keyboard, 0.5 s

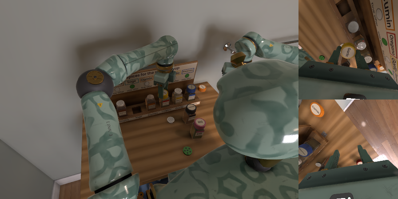R 368 463 551, 1 100 0, 97 -1 -24, 58. L 53 453 518, 0 100 0, 42 0 91, 45. Base. Camera 609, -2 69 72, 100 2 0

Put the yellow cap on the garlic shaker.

L> d71 f2 w60 q16 x10
